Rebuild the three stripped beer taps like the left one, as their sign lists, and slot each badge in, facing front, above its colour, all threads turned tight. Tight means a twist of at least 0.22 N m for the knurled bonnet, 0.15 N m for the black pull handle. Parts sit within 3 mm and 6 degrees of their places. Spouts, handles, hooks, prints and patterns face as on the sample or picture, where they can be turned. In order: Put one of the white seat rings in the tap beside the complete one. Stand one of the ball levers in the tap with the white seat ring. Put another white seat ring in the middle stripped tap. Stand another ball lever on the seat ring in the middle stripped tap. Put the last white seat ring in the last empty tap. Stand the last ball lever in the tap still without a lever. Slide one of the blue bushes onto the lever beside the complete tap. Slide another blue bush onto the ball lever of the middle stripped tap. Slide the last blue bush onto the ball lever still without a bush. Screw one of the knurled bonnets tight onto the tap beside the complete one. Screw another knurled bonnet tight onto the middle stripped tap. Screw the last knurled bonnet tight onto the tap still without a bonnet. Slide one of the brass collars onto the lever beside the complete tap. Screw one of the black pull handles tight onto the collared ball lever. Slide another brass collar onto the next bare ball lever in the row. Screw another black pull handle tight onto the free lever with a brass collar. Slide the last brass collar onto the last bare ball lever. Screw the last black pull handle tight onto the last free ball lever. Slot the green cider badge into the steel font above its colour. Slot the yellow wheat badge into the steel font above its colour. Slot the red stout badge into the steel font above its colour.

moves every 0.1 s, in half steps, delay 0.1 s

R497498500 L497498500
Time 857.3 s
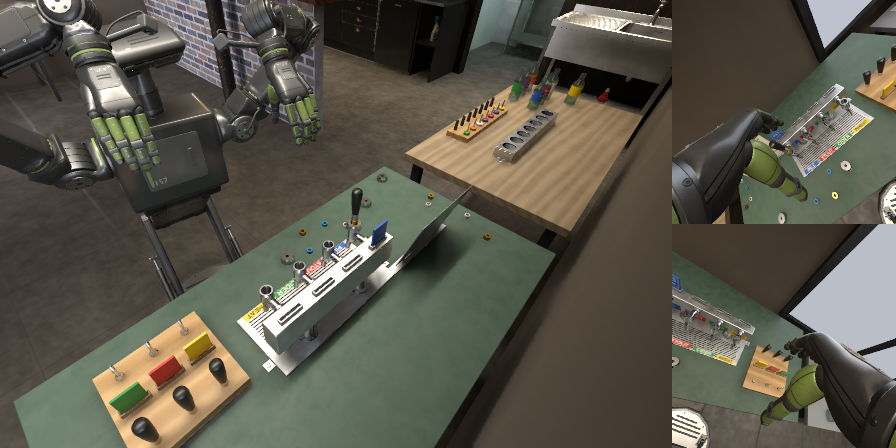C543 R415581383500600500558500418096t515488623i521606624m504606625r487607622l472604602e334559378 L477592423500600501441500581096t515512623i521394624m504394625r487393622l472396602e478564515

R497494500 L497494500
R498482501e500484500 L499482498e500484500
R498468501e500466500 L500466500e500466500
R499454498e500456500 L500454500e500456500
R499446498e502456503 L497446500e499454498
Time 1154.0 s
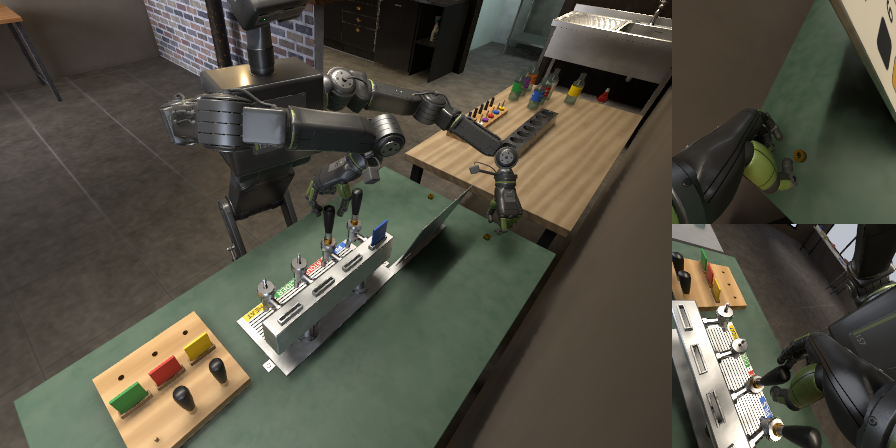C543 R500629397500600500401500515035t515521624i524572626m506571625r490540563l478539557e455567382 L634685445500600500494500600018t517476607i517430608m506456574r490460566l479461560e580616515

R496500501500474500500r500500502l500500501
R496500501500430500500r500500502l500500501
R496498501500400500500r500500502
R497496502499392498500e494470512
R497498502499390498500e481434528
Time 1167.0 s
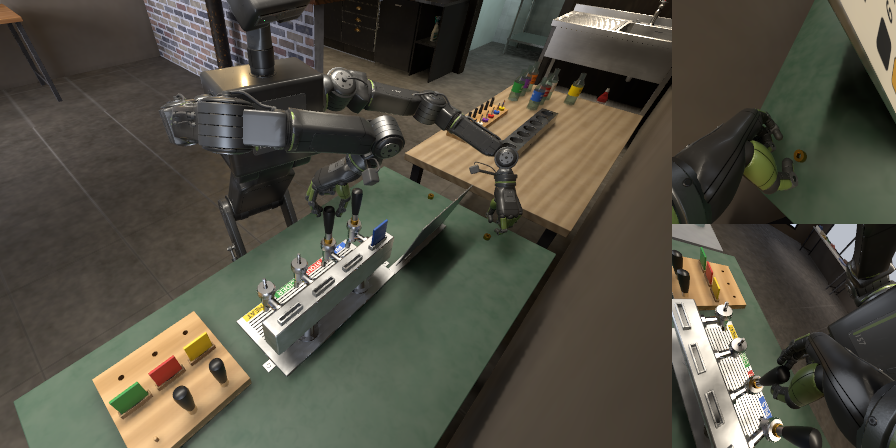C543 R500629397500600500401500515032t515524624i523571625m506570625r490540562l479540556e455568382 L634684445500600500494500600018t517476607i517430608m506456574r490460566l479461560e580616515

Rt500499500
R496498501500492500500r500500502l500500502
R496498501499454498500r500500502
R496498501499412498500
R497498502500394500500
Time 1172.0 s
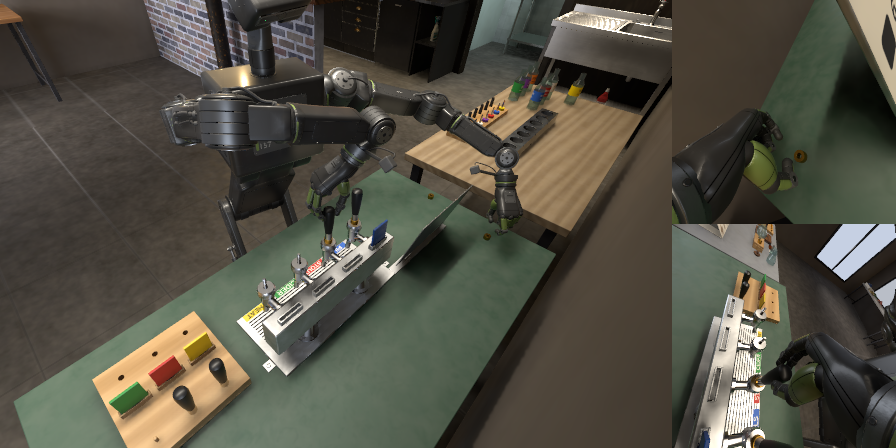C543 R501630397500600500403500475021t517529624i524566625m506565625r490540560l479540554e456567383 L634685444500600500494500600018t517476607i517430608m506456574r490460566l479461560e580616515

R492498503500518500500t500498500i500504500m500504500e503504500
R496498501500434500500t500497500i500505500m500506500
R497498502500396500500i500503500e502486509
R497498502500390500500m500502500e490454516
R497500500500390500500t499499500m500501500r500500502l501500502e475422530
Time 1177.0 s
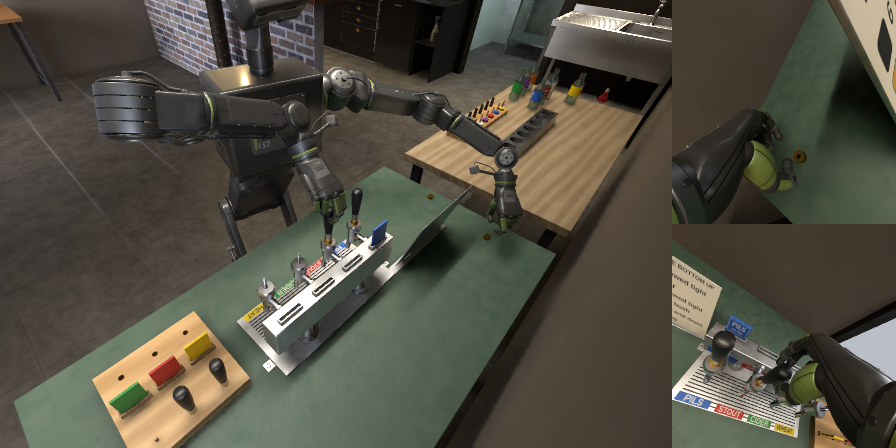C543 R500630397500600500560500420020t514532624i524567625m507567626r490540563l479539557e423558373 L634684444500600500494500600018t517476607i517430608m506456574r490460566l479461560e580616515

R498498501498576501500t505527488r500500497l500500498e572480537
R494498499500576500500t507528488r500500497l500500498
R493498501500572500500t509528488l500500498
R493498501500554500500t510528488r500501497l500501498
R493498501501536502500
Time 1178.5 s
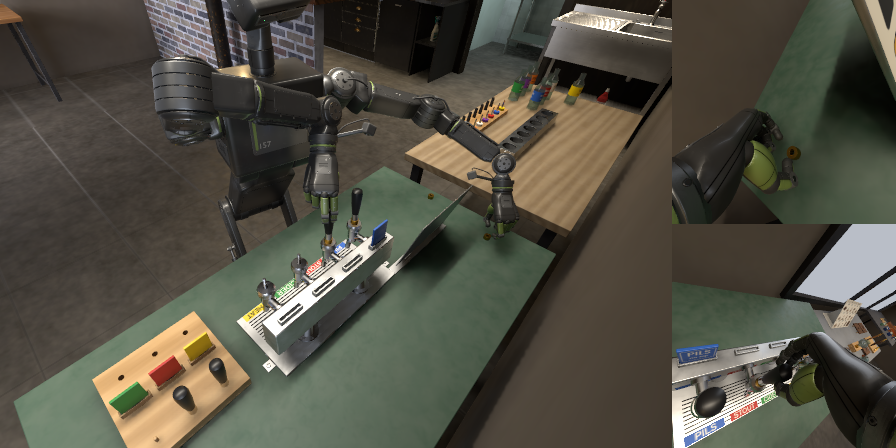C543 R500630397501600500499500400023t512530624i525568625m507569626r490542557l478542551e442554382 L634691445500600500494500600018t517476607i517430608m506456574r490460566l479461560e580619513

R497494500t502489500i499509500m500507499r500500503l501498503 L496528501t500495500i500505500
R497480500t502492500i499505500m500503499r500499503l500499502 L497520500
R497462500i499500500r500499507l501499505 L497514500i501505500
R497450500t501500500m500498500 Li501506500
R497450502i500498500l500500503
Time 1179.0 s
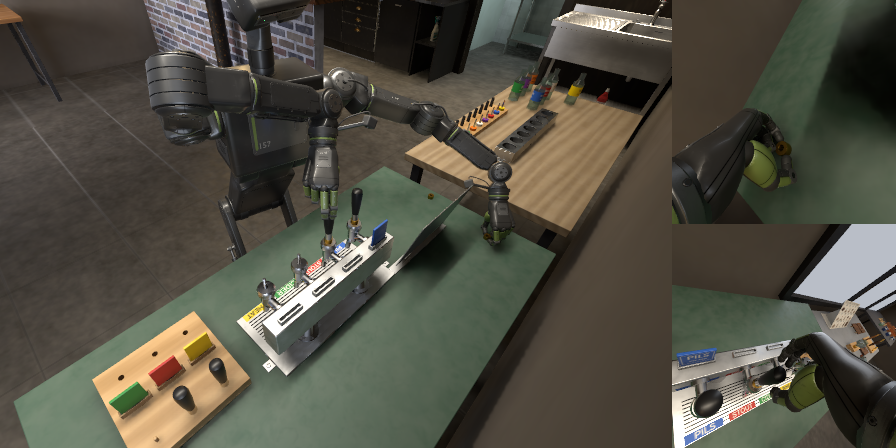C543 R500624397501600500498500400039t514520624i524575625m506574625r490540562l479540556e440553383 L634698445500600500494500600011t517472607i518435608m506456574r490460566l479461560e579623510

R497462502r500500502l500500502 Lt500498500i500505500
R498474501l500500502 Lt500501499i500501499
R497486500 Lt500499498i500502498l500500499
Lt501496498i501504498m500500497r500500497l501500497
Lt501494498i501506498
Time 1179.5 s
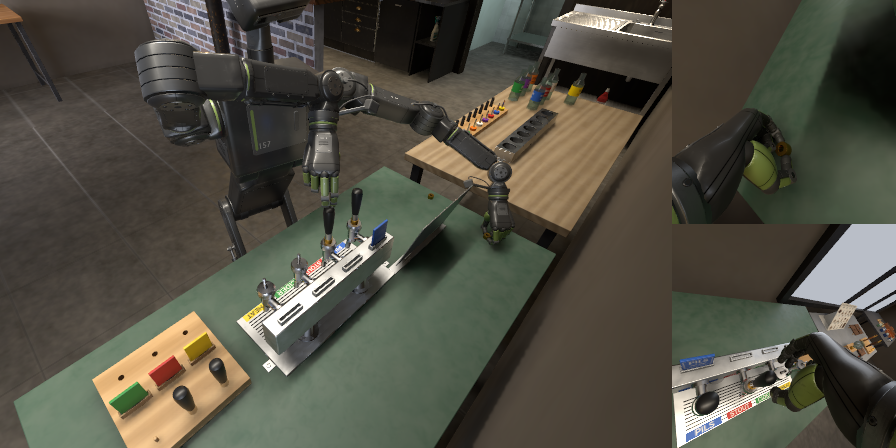C543 R500617397501600500498500400038t514521624i524573625m506573625r490540566l479539559e437549384 L634698445500600500494500600009t517472606i518439607m506456574r490460566l478461559e579623510

Lm500500497r500500497l501499497
Lt500495498i501507497m500500497r500500497l501499497
Lm500500497r500500497
Lm500500497r500500497l500500498
Lm500500497r500500497l500500498
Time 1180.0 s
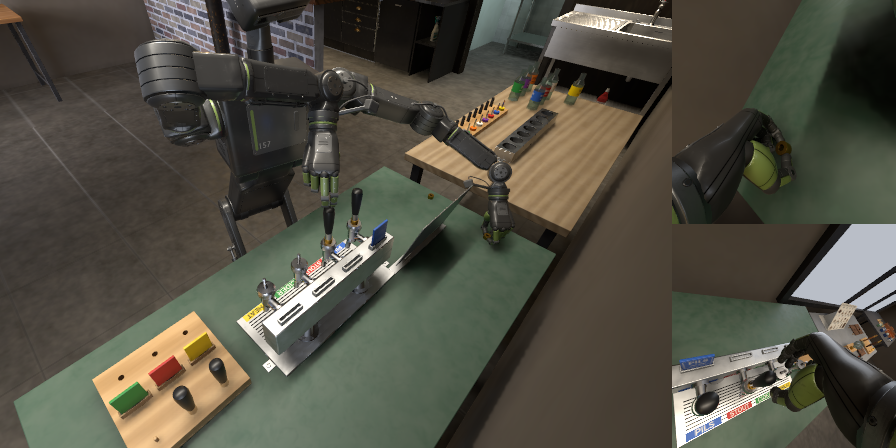C543 R500617397501600500498500400038t514521624i524573625m506573625r490540566l479539559e437549384 L634698445500600500494500600007t518469606i518439608m506456568r490460560l479460555e579623510

hold
L494496499m500500497r500499498l500499498
hold
hold
Lm500499498r499499499l500499499
hold
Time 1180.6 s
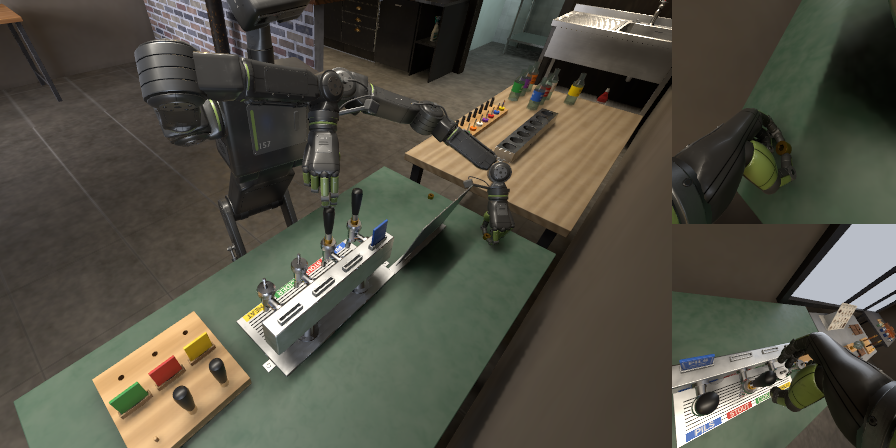C543 R500617397501600500498500400038t514521624i524573625m506573625r490540566l479539559e437549384 L633698445500600500494500600007t518469606i518438608m506456564r491459557l479459552e579623511

R493498491500498500500 L498486501
R484496477500492500500 L498466501r500498499
R473494455500484500500 L495438504
R461490437499476498500e421510468 L492416509500498500500
R452488423499470498500e402518465 L491400512
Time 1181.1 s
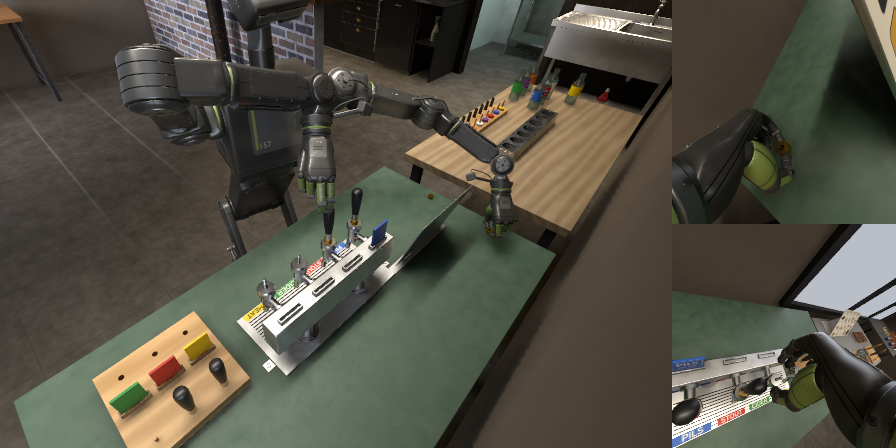C543 R497616390500600500507500400038t514521624i524573625m506573625r490540566l479539559e431550381 L633689446500600500494500600008t518469606i518438608m506455563r490457556l478459551e579619514

R449488413500466500500e389532465 L491392515500496500500
R448490408500466500500e387542472 L491392517500496500500
R448488408500466500500e391546481 L491392517500496500500
R451488414498466501500e401544491 L491392517500496500500
R455488423497470500500 L488392517500496500500
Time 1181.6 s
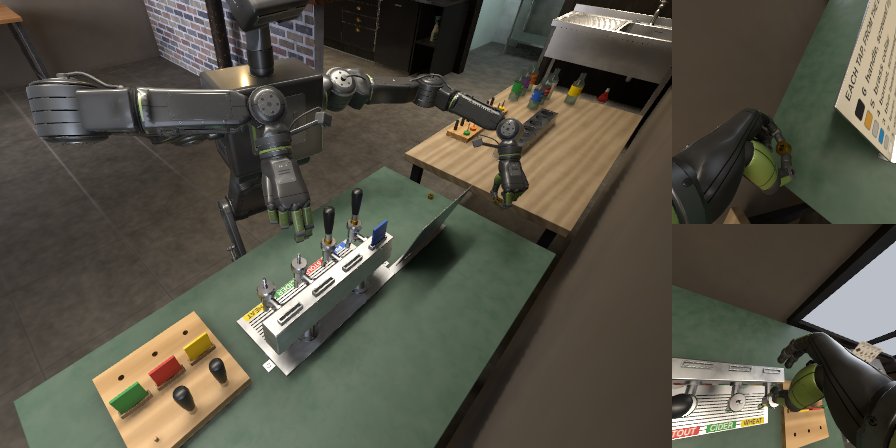C543 R483614366500600501538501407038t514521624i524573625m506573625r490540566l479539559e400559373 L631661450500600500490500600007t518469606i518438608m506455563r490457556l478459551e579606525

R461490434499476498500 L481394515498496501500
R469492448500480500500 L470396511500496500500
R476494460498484501500 L457402503500496500500
R483494475497490500500 L442410494501496502500
R490496487 L428424486501496502500
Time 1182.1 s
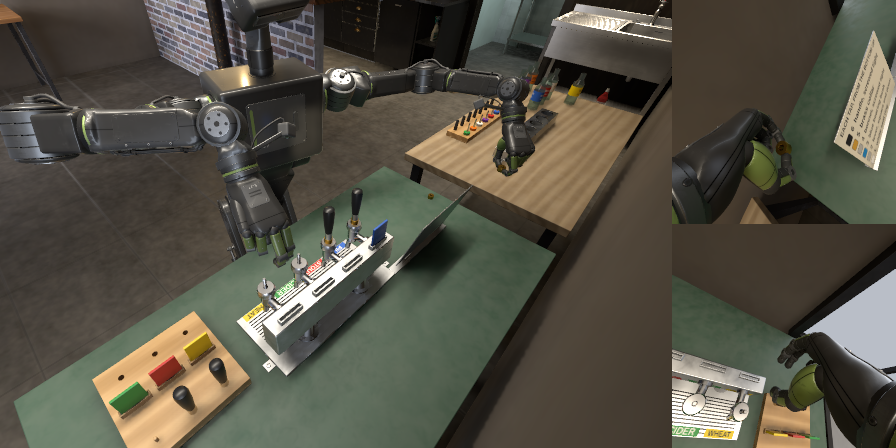C543 R475612351500600500556500417038t514521624i524573625m506573625r490540566l479539559e384568373 L624634452500600500486500599007t518469606i518438608m506455563r490457556l478459551e577599532

R493498495500498500500 L413438477500496500500
L407456472500494500500t499496497i502508496
L402470465
L401482461500496500500
L400490459498496501500
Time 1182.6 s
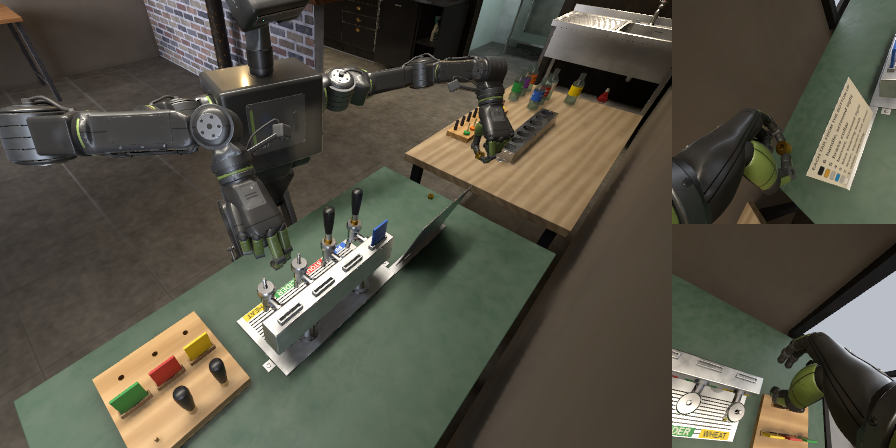C543 R474612349500600500557500418038t514521624i524573625m506573625r490540566l479539559e383569373 L600621444501600500482500598007t518469606i519438608m506455563r490457556l478459551e575597536

L400496459500496503500
L400498459501496502500e517508464
L400498457500496500500e523508454
L400498457498496501500
L400498459
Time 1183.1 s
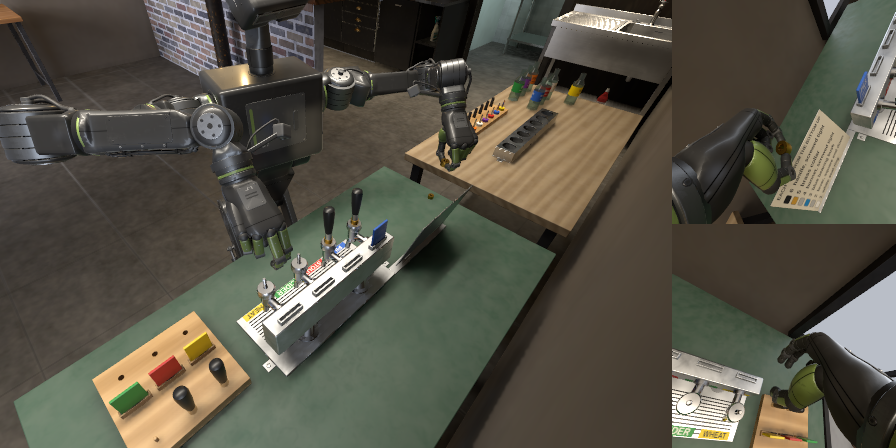C543 R474612349500600500557500418038t514521624i524573625m506573625r490540566l479539559e383569373 L573621432501600500478500598007t518469606i519438608m506455563r490457556l478459551e578598528

L400498459501496502500
L400496459
L398498458500496500500e514504388
L398498458498496501500
L400496459498496501500
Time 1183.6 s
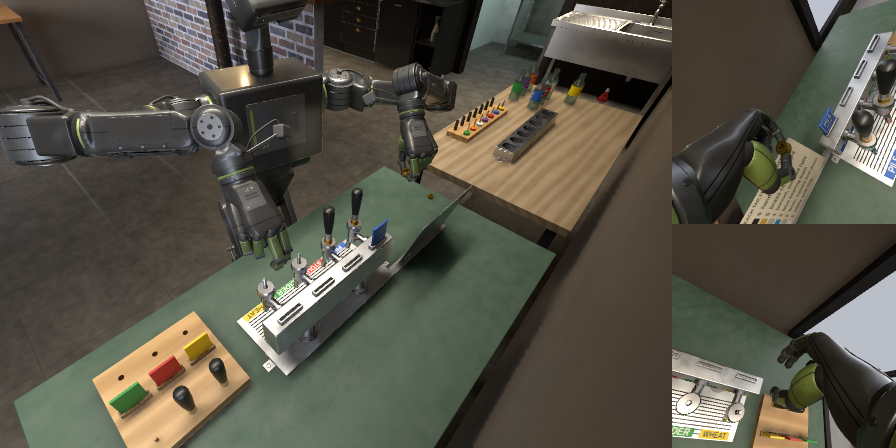C543 R474612349500600500557500418038t514521624i524573625m506573625r490540566l479539559e383570373 L543621420500600500475500597007t518469606i519438608m506455563r490457556l478459551e584602496

L400496459500496500500
L400498459501496502500
Re502498499 L400498459e464458386
L400498459500498500500e458434401
L401498461498496501500e444430406
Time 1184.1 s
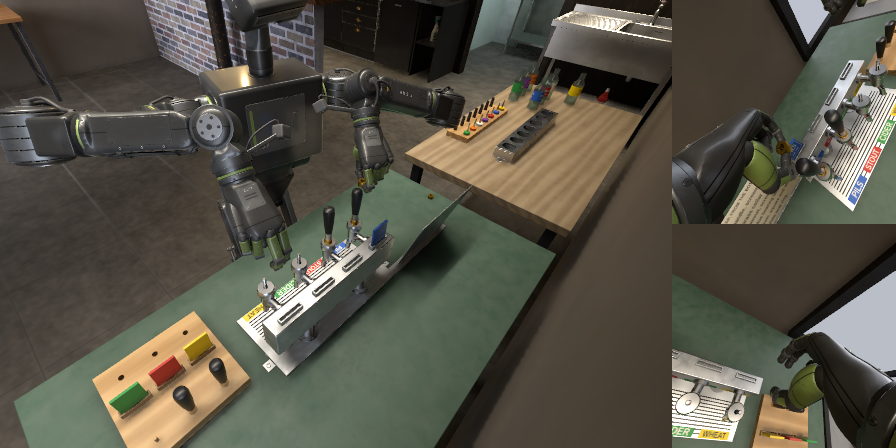C543 R474612349500600500557500418038t514521624i524573625m506573625r490540566l479539559e383569373 L518620409500600500472500596007t518469606i519438608m506455563r490457556l478459551e578597469

L401500461498496501500e436444408
L402502460500496500500e428456412
L403506457500496500500e419454419
L411512455498496501500e421468432
L420518453498496501500
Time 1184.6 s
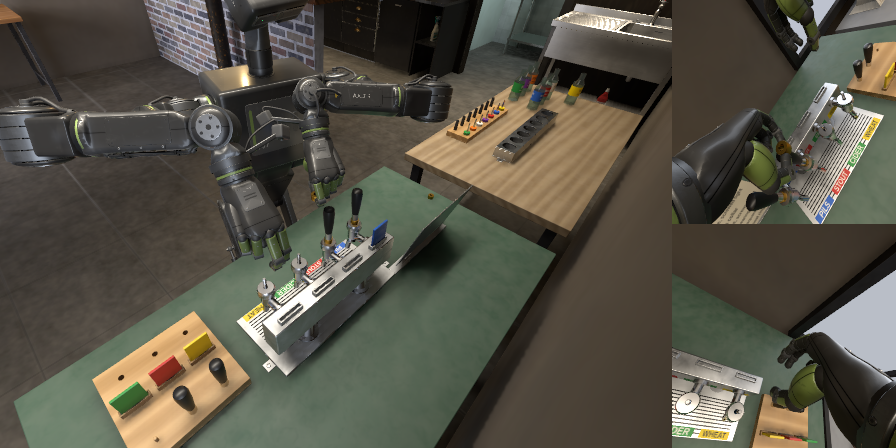C543 R473612349500600500557500418038t514521624i524573625m506573625r490540566l479539559e383569373 L492622397501600500468500595007t518469606i519438608m506455563r490457556l478459551e559581444

L441530454498496501500
L468542456
L494548459498498501500
L508554468
L513550477498498501500
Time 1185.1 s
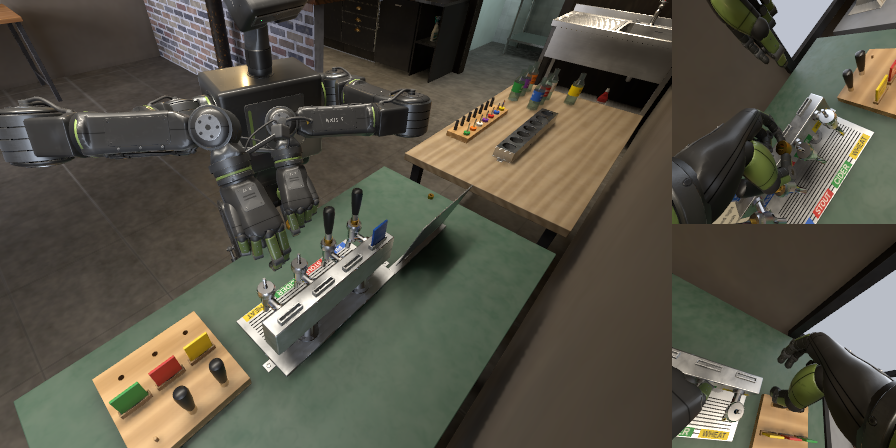C543 R473612349500600500557500418038t514521624i524573625m506573625r490540566l479539559e383569373 L481635383500600500465500594007t518469606i519438608m506455563r490457556l478459551e545586432

L510544484
L504534492500498500500
L502522499e495508497
L501510502t499497498
hold
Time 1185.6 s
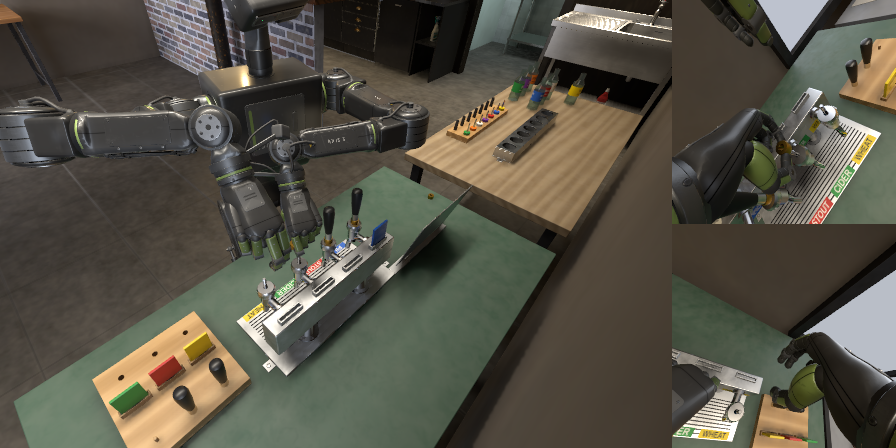C543 R473612349500600500557500418038t514521624i524573625m506573625r490540566l479539559e383569373 L483643381500600500464500593007t518469606i519438608m506455563r490457556l478459551e545590431

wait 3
L500498503
R501498504
R505498506 L502500503
L504500505
hold
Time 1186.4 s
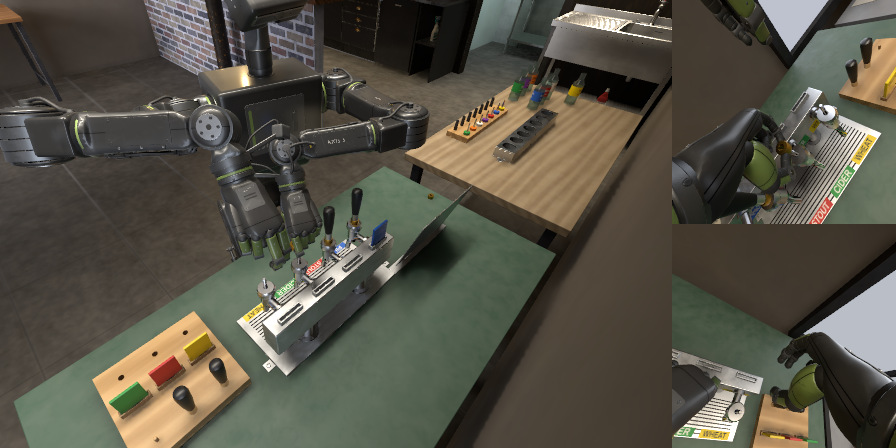C543 R474612349500600500557500418038t514521624i524573625m506573625r490540566l479539559e383569373 L483644381500600500464500593007t517469606i519438608m506455563r490457556l478459551e546591431

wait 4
R501498504
hold
hold
hold
L502500503
L504504502497500500500
L506506501496500501500
